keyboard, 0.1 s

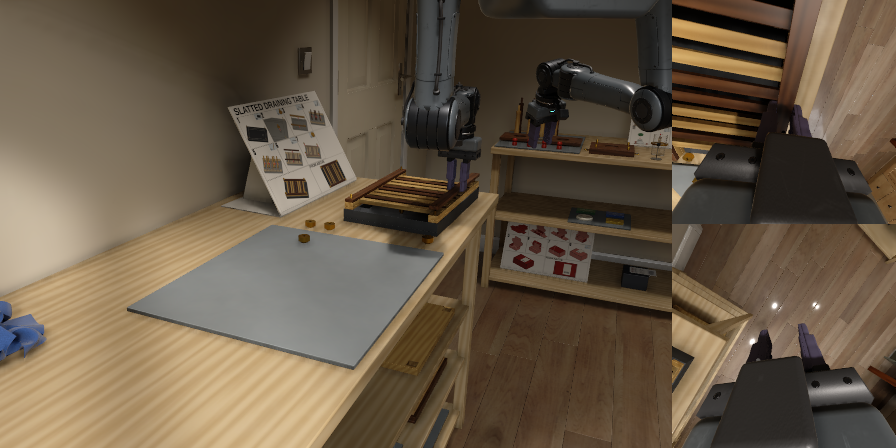R 592 325 1696, 6 94 35, 93 -18 32, 40. L 306 389 1435, 0 100 0, 88 0 -47, 21. Base. Camera 469, 0 32 95, 100 0 0

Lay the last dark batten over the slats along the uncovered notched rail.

L> f3 x21
